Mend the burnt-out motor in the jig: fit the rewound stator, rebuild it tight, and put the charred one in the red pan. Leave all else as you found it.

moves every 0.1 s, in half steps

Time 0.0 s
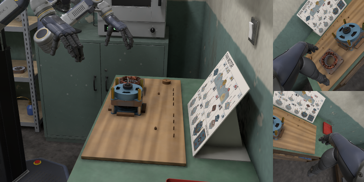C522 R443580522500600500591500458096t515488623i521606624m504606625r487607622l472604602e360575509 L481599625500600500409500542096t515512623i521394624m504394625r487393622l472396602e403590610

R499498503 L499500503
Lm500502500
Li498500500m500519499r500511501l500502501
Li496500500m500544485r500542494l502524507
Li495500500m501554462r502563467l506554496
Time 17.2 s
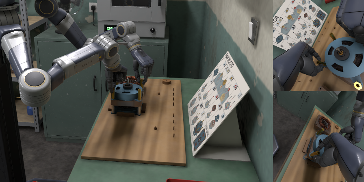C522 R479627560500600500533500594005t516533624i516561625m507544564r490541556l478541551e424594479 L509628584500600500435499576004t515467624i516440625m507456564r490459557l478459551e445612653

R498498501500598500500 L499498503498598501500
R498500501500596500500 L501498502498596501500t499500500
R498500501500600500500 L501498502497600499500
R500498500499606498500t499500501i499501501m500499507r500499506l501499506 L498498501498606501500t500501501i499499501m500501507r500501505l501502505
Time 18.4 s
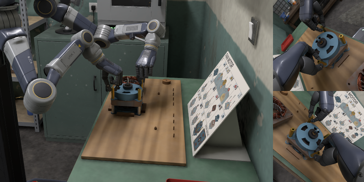C522 R479627561500600500598500521000t515536624i517557625m507544570r490540563l479540556e424604488 L510628585500600500531500595000t514465624i516443625m507456570r490460562l479460556e460596649

R497500499500392500500m500500497l500500498 L496500502498392501500m500500497l501499498
R497500499501396502500m500500497r500500497l500500498 L497498499498396501500m500500497r500500497l500500498
R497500499503398501500 L497498499500398500500
R499498498502400499500i501485494m500500497r500501497l500501498 L497500499500400500500t503485495m500500497r500499497l500500498
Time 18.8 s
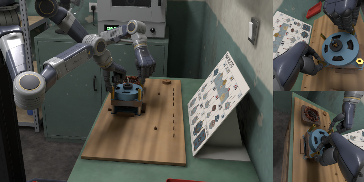C522 R479627560500600499554501584000t514536624i517557625m507544567r491540559l479540554e422595478 L510628585499600500454500589000t514464624i516442625m507456567r490460559l479460553e448609654

R500498500502398499500 L496498500500398500500
R500500500502392499500m500500497l500501498 L497498497502394499500
R500498500503408501500t502510497i502491497m500500499l500500499 L497498497501408497500t502491497i502510496e498508466
R500498500503452501500t500502500i501498500m500500501r500500501l500500501 L497498497499452498500t500498500i500502500m500500501r500500501
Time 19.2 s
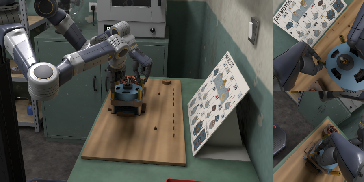C522 R479627560500600500483500599000t515536624i516558625m507544564r491541557l478541552e433589483 L510628585500600500406500534000t514464624i516442625m507456564r490459557l479460552e443614649

R498498501500504500500t499499500i500501500m500500502 L497498499500506500500t500501500i500499500l500500501
R498500501500558500500t499498500i500502500e465512474 L497498499502558499500t501502500i500497500
R498500501500590500500t499498499i500503499 L497498499502590499500t501503500
R496498502500598500500i500502500e443540483 L498498501500600500500
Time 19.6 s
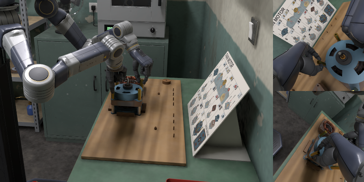C522 R479627560500600500516500599004t515533624i516561625m507544566r491541558l478541553e427591479 L509628584499600501423499563004t514467624i516440625m507456566r490459558l479460553e444613652

R496498502500600500500e450552504 L499498503497602499500t500501500i499498500
R499498503500600500500t500498500m500500501r500499501l500499501 L501498502497600499500m500500502r500501503l500500502
R499498503500600500500m500499503r500500502 L501498502498600501500t501501500r500502503
R500500500500604500500i499501500m500498504r500498503l500500503 L498500501498604501500i500499500m500502504r500501505l501502503
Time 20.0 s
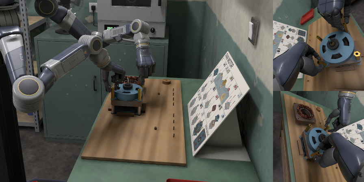C522 R479627561500600500580500560006t515532624i516562625m507544567r491540559l478540554e419601481 L509628585500600501488499599006t514468624i515438625m507456567r491460561l478460554e453603654

R500500500500608500500t500501501i499498500m499500507r499500507l501499506 L498500501497608499500t500497500i500503500m499500507r500500506l501501505
R498500501497608499500t500503501i500496500 L498498501499606498500t500496500i500504500
R498500501497602499500t500504500e559518581 L498496501499600498500t500496500i500505500
R497500499498568501500 L497496499500566500500i500502499r499499500
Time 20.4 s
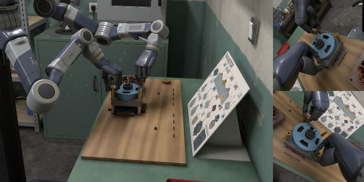C522 R480627561501600501599500485003t515533625i516559625m506543574r490540566l479540559e428608497 L510628585500600500563500578003t515467624i515440626m506456574r491460566l479461559e466588643

R496500500498524501500t501508498i501493498m500500499r500500499l500500499 L497498499500522500500t501492497i501508497m500500498r500499498l500500498
R496500500496466502500t502513495i502487495m500500497r500500497l500500497 L496500502500466500500t502486495i503514495m500500497r500500497
R496500500498416501500t501511496i501490496e458482429 L496500502502416499500t502485495i503514495m500500497r500500497l500500497
R496500500500394500500t501512496i502488496m500500497r500500497l501500497 L496498502502394499500t502484495i502514495m500500497r500500497
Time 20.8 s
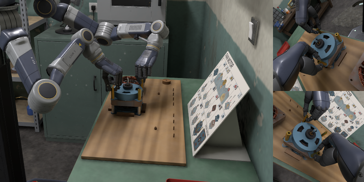C522 R479627561500600500600500504000t516535624i516558625m506544571r490540564l479540557e425607492 L510628585500600500547500588000t514465624i517442625m506456571r490460564l479461557e463592647

R496498500500390500500t500514496i502487495m500500497r500500497 L496498502500390500500m500500497r500500497l501499498e439570559
R497500497500392500500t500515495i502485494m500500497l501501498 L498498501498392501500m500500497r500500497l501499498
R500500496500396500500i502485494m500500497r500500497l500500498 L497498499498396501500m500500497r500500497l500499498
R502498495502400499500m500500497l500500498 L497500499500400500500
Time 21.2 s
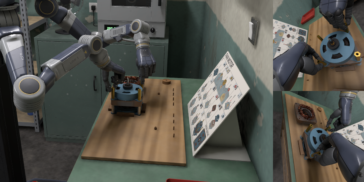C522 R479627561499600499573501569000t516537624i516556625m506544568r490540561l479540555e421598479 L510628585499600500477500597000t514464624i516442625m506456568r490460560l479460554e450606656

R503498497502400499500t500514495m500500497r500501497l500500498 L497500499500400500500i503515494m500500497r500499497l500500498
R503498497502398499500 L497500499502398499500
R504498498502394499500m500500497r500501498l500501498 L497500497502394499500t504486495m500500497l500499498
R504498500502414499500 L497498497499416498500m500499498r499499499
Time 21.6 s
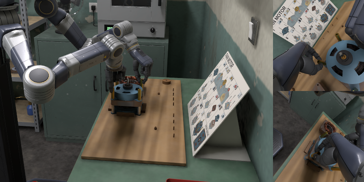C522 R478627560500600499494501600000t517537624i516556624m506544565r490541558l478541552e431591482 L510628585499600500411499545000t514464624i517442625m506456564r490459557l479459552e444613651

R504496500502458499500 L499498498499458498500
Rt497515495m500501499r500501499l500501499
R503498501502498499500 L497498497t504485495r500499499
hold
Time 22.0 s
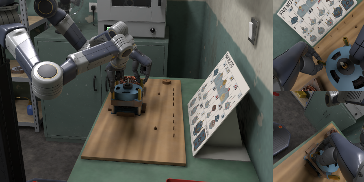C522 R479627560500600500476500597000t518537624i516556624m506545563r490542556l478542551e434590484 L510628585500600499404500527000t514464624i517442625m506455563r490458556l478458551e444614648

Rr499502499
R503498501499502498500t498507498i501493498r500501500e504492498 Lt502492498i500507498
R503498501499504498500t500499500i500499500r500499500 L497498499500504500500t501500500i500500501
R503498501500528500500t500499500i500501500 L497498499502530499500t500501500i500499500e503492518
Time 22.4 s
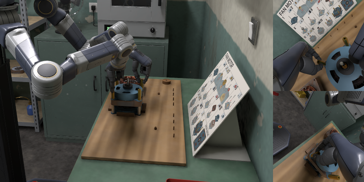C522 R479627560500600500477500597000t518536624i516557625m506545563r490542556l478542551e434589483 L509627585500600499404500529002t514465624i516441626m506455563r490458556l478458551e444614649

R503500501500568500500t500497500i500502500 L497500499502570499500t500503500i500498499
R500500500500594500500i500502500 L498500501500594500500i500498499
R498498501502600499500i500501499e442544488 L499498503498600501500
R498496501502600499500t500499500e455550506 L501498502498600501500t500501500m500500501r500501501l500500501
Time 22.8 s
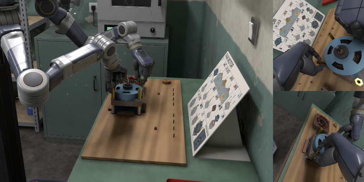C522 R479627560500600500538500592005t518533624i516560625m506545563r490541556l478542551e423595479 L509628585499600500439499580006t514468624i517439625m506455563r490458556l478458551e446610656

R498498501500600500500 L501498502497600499500t501501500m500500503r500501502l501502502
R498500501500600500500t499499500m500500502r500499502l500499501 L498498501497600499500t501501500m500500502
R498500501500604500500t499499500m500499504 L498498501500604500500i499499500m500499503r500500502l500501504
R498500501498608501500t497504500i499499501m500499511r500499510l501497509 L500498500500608500500t501496501i499502501m500501509r500501508l500501507
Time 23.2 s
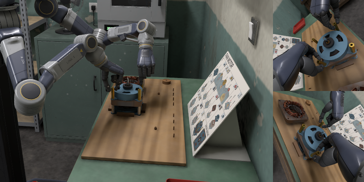C522 R479627560500600501592500539006t517532624i516561624m506545564r490541557l478541551e420605485 L509628585500600500513500599007t514469624i516438625m506455566r490459558l479460554e457599653

R498498501498608501500m500499510 L500498500500608500500
R498500501498596501500i500497501l501499506e556514578 L498496501497596499500t500496500i500504500
R498500501498558501500t500502499i500498499 L496496500497558499500t500496499i500503499
R496500502497512499500t501508497i501493497m500500498r500500498l500501499 L496498500500510500500t501490496i501509496m500500498r500500498l500499498
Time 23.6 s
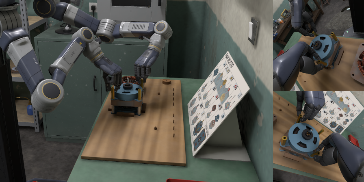C522 R479627560500600502597500475003t514534625i516559626m506544574r490540566l479539560e429609500 L510627585500600499571501571003t515466625i516440626m506456574r490460566l479461560e467585640

R496500502496456502500t502515495i502488495m500500497r500500497l501500497 L496500502502454499500t502486495i502513495m500500497r500500497l501500497
R498500501498410501500i502489496m500500497r500500497l501500497e457480427 L496500502502410499500t502485495m500500497r500500497l501500497e458562570
R497500499500392500500t502511496i501491497m500500497r500500497 L496498502500392500500t502484495i502513496m500500497r500500497l501499497
R496500500500390500500t502513496i502490497m500500497r500500497l500500497 L496498502498390501500t503483494i503514495m500500497r500500497l501500498
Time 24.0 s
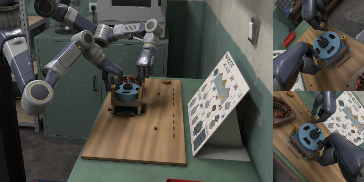C522 R479627561500600500596500529000t515536624i516558624m506544571r490540563l479539556e421606488 L510628585500600500523500597000t514464624i516442625m506456571r490460562l479460556e459596652

R497500499500394500500t501514495i502488495m500500497r500500497 L497498499498394501500m500500497r500500497l500500498
R497500499502398499500t501515495i502487495m500500497r500500497l500500498 L497500499500398500500m500500497r500500497l500500498
R498500501502400499500i502486495m500500497r500501497l500501498 L497500499500400500500
R500498500502400499500m500500497 L497498497500400500500t505484494m500500497r500499498l500499498e469532494
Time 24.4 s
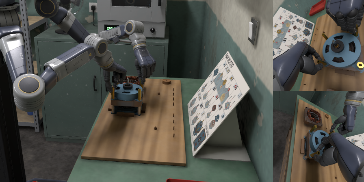C522 R479627560500600499547500588000t515536624i516558624m506544567r490540559l479539553e422597479 L510628585499600500448500585000t513464624i518442625m506456567r490460559l479460553e447608656

R500498500501396502500 L497498497500396500500
R498500501501394502500t500514495i502488495m500500498r500501499l500501499 L497500497502394499500t505486495i501513495m500500498
R498498501502426499500t500506498i501494498m500500499 L497498497501426497500t502493498i500506498m500499500
Rt499500500i500501500m500500501r500500501l500500501 Lt499500500i500499500m500500502r500501501l500501501
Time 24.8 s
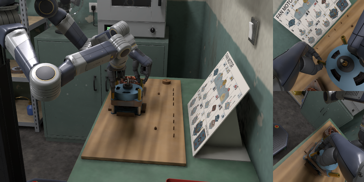C522 R479627560501600500480500598000t516535624i516558625m507544565r491541557l479541552e433590484 L510627585500600499405500531001t514464624i517442625m506455565r490459557l479459552e445613651

R498498501500528500500t500498500i500502500r500499501l500499501e486502488 L497498497502528499500t500501500i501498500
R498500501499576503500t499498500i499502500 L497498499502576499500t500502500i500497500
R496500502501596502500i500502500 L499498503500598500500t501502500
R496498502500600500500t500499500i500501500 L499498503498600501500
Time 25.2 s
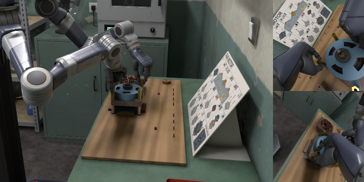C522 R479627560500600500515500599004t515533624i516560625m507544566r491540558l478540553e425594479 L509628585500600500422499562004t513466624i517439625m506456567r491460558l478460553e446610656

R498498501500598500500 L501498502497598499500t501502500m500500502r500500502l501500502
R498500501500596500500 L501500502499598498500t501502500i499499500r500500503l501500504
R498500501500598500500t500499500m500500501 L498500501500598500500m500500502r500500503
R498498501500604500500i500501500m500500502r500500502l500500503 L498498501498602501500i499499500m500500502r500499503
